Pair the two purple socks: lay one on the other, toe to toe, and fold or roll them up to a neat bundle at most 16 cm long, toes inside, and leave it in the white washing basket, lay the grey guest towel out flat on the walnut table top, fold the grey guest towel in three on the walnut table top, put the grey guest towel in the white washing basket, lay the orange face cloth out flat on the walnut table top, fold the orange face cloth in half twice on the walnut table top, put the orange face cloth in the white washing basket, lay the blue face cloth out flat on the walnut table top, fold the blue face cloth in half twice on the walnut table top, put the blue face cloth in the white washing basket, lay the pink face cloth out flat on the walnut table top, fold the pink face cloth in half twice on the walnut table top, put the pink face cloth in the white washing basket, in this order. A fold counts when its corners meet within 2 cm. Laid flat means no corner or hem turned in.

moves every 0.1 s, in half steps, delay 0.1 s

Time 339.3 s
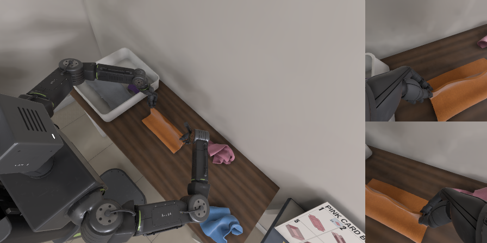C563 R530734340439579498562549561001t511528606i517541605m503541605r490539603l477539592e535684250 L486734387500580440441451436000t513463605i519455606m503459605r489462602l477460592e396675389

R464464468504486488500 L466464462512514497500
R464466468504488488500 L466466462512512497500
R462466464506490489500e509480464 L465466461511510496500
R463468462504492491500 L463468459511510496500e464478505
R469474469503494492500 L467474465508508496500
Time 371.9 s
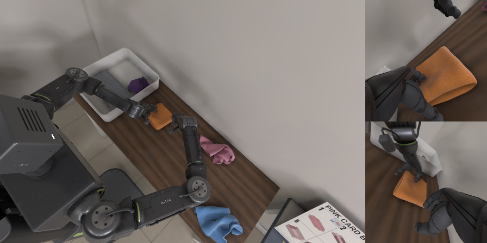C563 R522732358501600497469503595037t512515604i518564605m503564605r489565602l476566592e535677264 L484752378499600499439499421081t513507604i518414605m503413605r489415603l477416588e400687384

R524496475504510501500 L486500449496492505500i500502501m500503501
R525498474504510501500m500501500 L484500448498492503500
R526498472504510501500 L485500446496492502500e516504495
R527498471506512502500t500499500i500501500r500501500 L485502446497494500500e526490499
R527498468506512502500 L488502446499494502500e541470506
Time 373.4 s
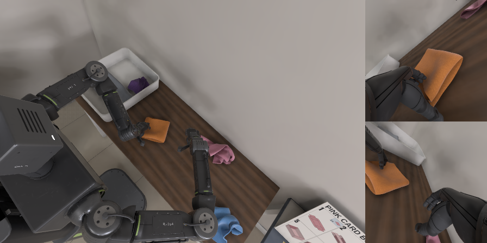C563 R538732339500600507493493599039t512514604i518565605m503565605r489566602l476567592e539676240 L478752351498600497450497413081t513507604i518414605m504414605r489415603l477416588e426669382

Li500502500
hold
hold
Li499502501
R496498502
hold
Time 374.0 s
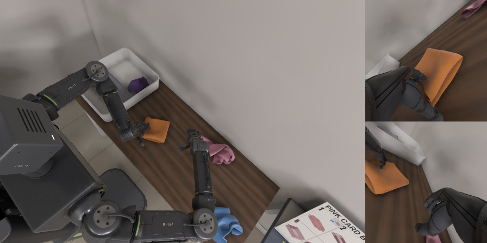C563 R538732339499600507493493599039t512514604i518565605m503565605r489566602l476567592e539676240 L478752351498600497450497413080t513507604i517415605m504414605r489415603l477416588e426669382

R496498502 Lm499502500
hold
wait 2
L497494498t500499500m500502500e502492501
L497484498499502502500t500498500i500502500r500502500l500501501e506476502
L498470499499504502500t500494502i500503501m500503501r500506500l500504502e512456501
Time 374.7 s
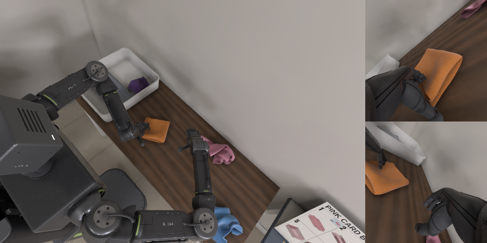C563 R538732339499600507493493599039t512514604i518565605m503565605r489566602l476567592e539676240 L478751350498600497450496414078t513506604i517416605m503416605r489415603l477416588e426667382

L500456500500506500500t500498500i500502500r500501500l500502501e514438501
L500450500500510500500t500497500m500501500r500504500l500504502e512430501
L497454500500512500500t500494501i500503501m500502500e510430500
L497464500500514500500t500499500i501502500m500502500r500501500l499500500e504446498
Re502494504 L498474503500516500500t500498500i500501500m500501500r500502500l500501500e496462502
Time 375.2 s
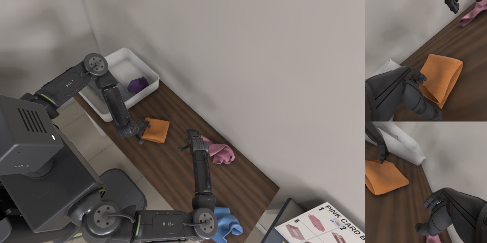C563 R538732339499600507493493599039t512514604i518565605m503565605r489566602l476567592e539676240 L478742350498600497444496417069t513500605i517419606m503418605r489421603l477421590e429653382

L494482511504518498500t500503499i500498499m500502500r500501500l500499500
L492486521508522493500t499499499i500502499m500504500r500502500l500501500
L489492532514526488500l500499500
L486494542518528483500t500496500i500504500m500504500r500503500l500501500
L484494548518530479500i500501500m500501500l500499500
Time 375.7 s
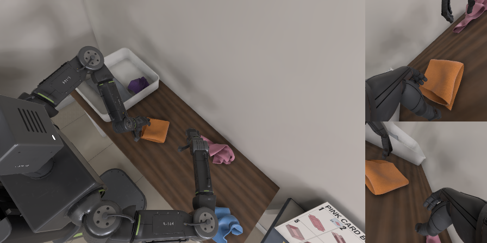C563 R538732339499600507493493600039t512514604i518565605m503565605r489566602l476567592e539676240 L477739356504600504430506429063t512498604i517422605m503423606r489423603l477424591e423650385

L480496553520532477500t500493500i500504500m500502499r500503500l500501500e419514534
L480496553518532476500t500499500i501500500m500500499e405528533
Re499502504 L480498553518530476500t500496500i500503500m500502500r500503500l499501500e394538530
L480500550515528476500t500499500m500502501r500501500e393538522
L479504547514526475500t500497500i500501500m500501500r500503500l499500499e395544513
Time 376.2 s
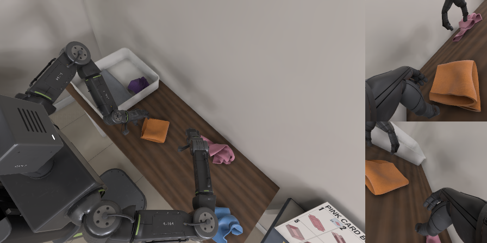C563 R538732339499600507493493600039t512514604i518565605m503565605r489566602l476567592e539676240 L474738367521597514419526447056t513494605i518425605m503425605r489426603l478428593e403655391

L481508546514524475500t500492500i500504500m500503500e397544507
L481510546512524474500t500498500i500505500m500505500r500503500l499499499e397546500
L481512546512524474500t500497500i500502500m500502500l499499499e403548492
L480512543509522474500t500501500i500501500m500502500r500502500l499496499e414544488
L483512535507516480500i500501500m500502500l500499499e432538487
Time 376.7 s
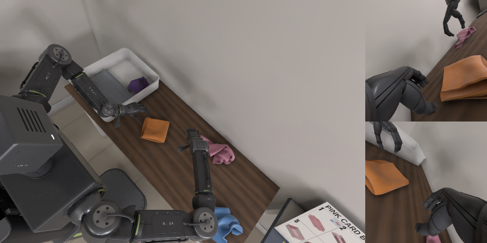C563 R538732340499600507493493600039t512514604i518565605m503565605r489566602l476567592e539676240 L471740378544588517418547469047t513489605i518430605m503430605r489430603l477431593e381664391

L486508525504512485500l500498499e457530487
L493504512m500501500l500499499e476518492
L496502505501502496500l499497498
Ll499497498
Ll499497498
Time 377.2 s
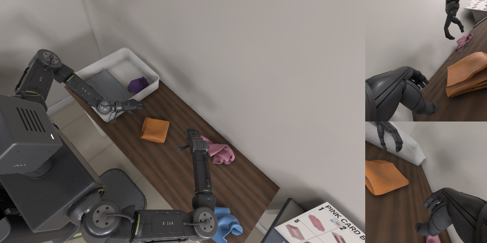C563 R538732340499600507493493600039t512514604i518565605m503565605r489566602l476567592e539676240 L469741381550585516419553474046t513490605i518431605m503431605r489431603l478432593e374668389

Ll499497498
R496498499 Ll499497498
R492500507500504500500 L504498495500502500500l499497498
R487502518498508499500t501502500i500498500m500498500r500498500l501499500 L510498493t500501500l499497498e504506501
R476506535497516500500t501505500m500499500l501498500 L518498489500506503500l499497498e510510500
R466508552496522499500t500502500m500498500r500498500l500499500 L526500485500508503500m500499500l499497498e513516500
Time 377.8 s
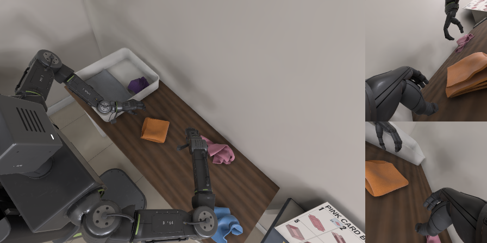C563 R536732342499600506498494600036t513516604i518564605m503564605r489564602l477566592e539677243 L471741380550585516419553475046t513490605i518431605m503431605r489431603l478432593e375669389

R460512560496524499500t500502500i500499500m500499500r500498500l500497500 L530500483500510503500l499497498
R456514562496526499500t500507499i500496500m500498500r500497500l500496500 L533502483498508503500r500499500
R457516557497524500500t500499500i500499500m500499500l500498500 L532502481498508503500
R460518553497524500500t500504500i500498500m500499500r500497500l500497500 L530502483499508502500
R464520548497522500500t500500501i500498500m500498500l500499500 L528502483500508503500
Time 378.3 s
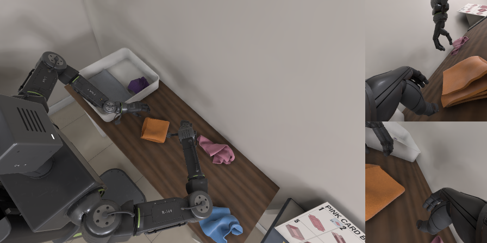C563 R527736356500600502516498599030t513519604i518561605m503562605r489561602l477562592e535682258 L478742377549586512416550480047t513490605i518431605m503431605r489430603l478432593e381671390

R467520543497520500500t500501500i500499500m500499500r500498500l500498500 L524504485500506503500l499496499
R471520535497516500500t500506499i500496500m500498500 L521504488
R474522528497514500500t500501500i500498500m500497500r500499500l500498500 L517506490500504500500
R479522522498512499500t500504499m500499500 L513506492
R482524514501510498500t500498500m500499500r500499500 L509508494500502500500
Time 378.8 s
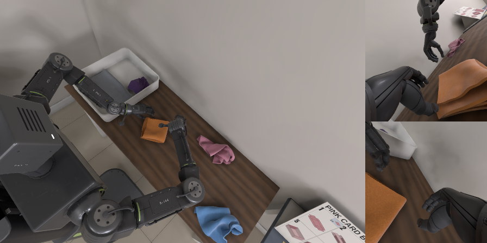C563 R521741364499600500529500596023t513523604i518558605m503559605r490558602l477560592e530687268 L483743375548587510415549483047t513490605i518431605m503431605r489430603l477431593e386672390

R486524509501508498500t500501500i500499500 L507510498
R488526506500508500500t500505499i500496499m500499500 L507512498
R489528504500506500500t500499500i500499500m500500501 L504514498
R489530502500506500500m500498500e487512510 L504518498
R488532499t500496501e488512509 L503520500
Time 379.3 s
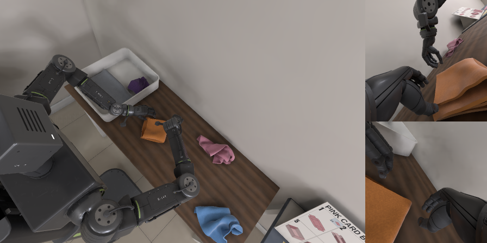C563 R519747366500600500534500594020t513525604i518556605m503558605r490558602l477560592e527690270 L484746375548587510415549483047t513490605i518431605m503431605r489430603l477431593e387675389

R490530497e490512507 L504520498
R492524497500502500500 L501516498
R496516495 L500512497
R498508496 Lt500501500
hold
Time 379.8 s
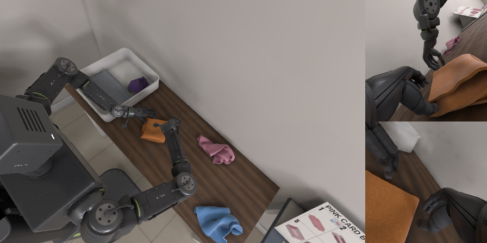C563 R517752365500600500536500593022t513522605i518556605m503557605r490558602l477560592e525692271 L485750375548587510415549483047t512490605i518431605m503431605r489430603l477431593e389677389

hold
Lt500502500
hold
Lt500503500
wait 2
R502498497 Lt501503500
Lt501504500l500498499
Ll500498499
Ll499498499
